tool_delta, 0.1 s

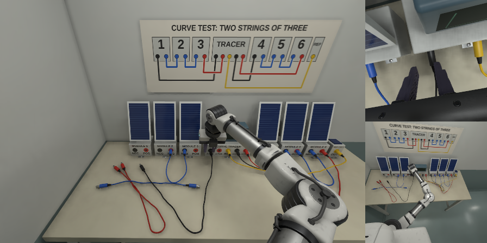R 126 495 593, 0 96 27, 100 0 1, 29. Base. Head 0 30. Camera 569, 0 50 87, 100 0 0

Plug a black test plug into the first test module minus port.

R492444484503499490500 B500500500 E501500
